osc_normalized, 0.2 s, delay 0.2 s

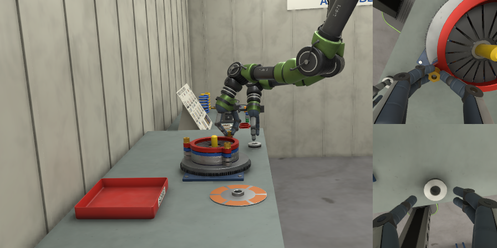R 419 -294 61, 0 0 -100, -9 -100 0, 71, tips 0 -45 146, 12 44 147, -12 44 147. L 524 -88 126, -6 -3 -100, 87 49 -7, 10, tips 0 16 144, 12 -8 146, -12 -15 146. Base. Camera 462 1613 519, 13 -97 -20, -99 -12 -6

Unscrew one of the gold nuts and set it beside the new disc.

[-0.003, -0.003, 0.002, -0.040, 0.032, -0.613, 0.39, 0.000, 0.019, 0.000, 0.000, -0.018, 0.000, 0.000, -0.018, 0.000, -0.002, 0.001, -0.003, -0.002, 0.001, 0.310, 1.00, 0.000, -0.018, -0.012, 0.000, 0.012, -0.006, 0.000, 0.020, -0.014, 0.000, 0.000, 0.000]
